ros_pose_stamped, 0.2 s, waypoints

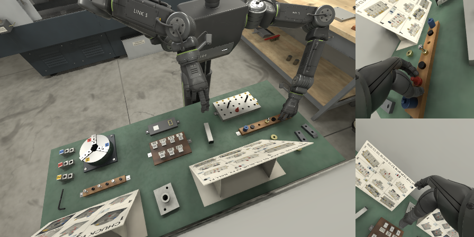R 447 -226 427, 0 0 -100, 100 0 0, 81, tips 13 -11 103, 20 89 104, 5 90 105, -8 33 56, -18 32 51. L 439 291 33, 0 0 -100, -71 70 0, 31, tips 13 -17 105, 20 -61 106, 6 -61 105, -8 -34 55, -18 -32 50. Base. Camera 758 -368 815, -55 11 -83, 32 94 -8
right_pose: {position: {x: 0.4474, y: -0.2262, z: 0.4268}, orientation: {x: -0.707, y: -0.707, z: 0.001, w: 0.001}}
right_gripper: {position: 0.0806}
right_thumb: {thumb_x: 0.0127, thumb_y: -0.0106, thumb_z: 0.1032}
right_index: {index_x: 0.0199, index_y: 0.0889, index_z: 0.1043}
right_middle: {middle_x: 0.0053, middle_y: 0.0896, middle_z: 0.1053}
right_ring: {ring_x: -0.0085, ring_y: 0.0335, ring_z: 0.0557}
right_little: {little_x: -0.0182, little_y: 0.0323, little_z: 0.0506}
left_pose: {position: {x: 0.4389, y: 0.2908, z: 0.0329}, orientation: {x: -0.384, y: 0.923, z: -0.001, w: 0.000}}
left_gripper: {position: 0.0311}
left_thumb: {thumb_x: 0.0127, thumb_y: -0.0173, thumb_z: 0.1047}
left_index: {index_x: 0.0199, index_y: -0.0611, index_z: 0.1058}
left_middle: {middle_x: 0.0058, middle_y: -0.0608, middle_z: 0.1054}
left_ring: {ring_x: -0.0079, ring_y: -0.0337, ring_z: 0.0549}
left_little: {little_x: -0.0177, little_y: -0.0325, little_z: 0.0499}
base: {forward: 0.0000, left: 0.0000, turn_left: 0.000}

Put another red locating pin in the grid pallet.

right_pose: {position: {x: 0.4474, y: -0.2261, z: 0.4268}, orientation: {x: -0.707, y: -0.707, z: 0.000, w: 0.001}}
right_thumb: {thumb_x: 0.0125, thumb_y: -0.0103, thumb_z: 0.1033}
right_index: {index_x: 0.0200, index_y: 0.0889, index_z: 0.1043}
right_middle: {middle_x: 0.0048, middle_y: 0.0896, middle_z: 0.1053}
right_ring: {ring_x: -0.0085, ring_y: 0.0334, ring_z: 0.0556}
right_little: {little_x: -0.0180, little_y: 0.0323, little_z: 0.0506}
left_pose: {position: {x: 0.4389, y: 0.2897, z: 0.0322}, orientation: {x: -0.384, y: 0.923, z: -0.001, w: 0.000}}
left_gripper: {position: 0.0312}
left_thumb: {thumb_x: 0.0128, thumb_y: -0.0166, thumb_z: 0.1047}
left_middle: {middle_x: 0.0057, middle_y: -0.0609, middle_z: 0.1054}
left_little: {little_x: -0.0172, little_y: -0.0326, little_z: 0.0494}
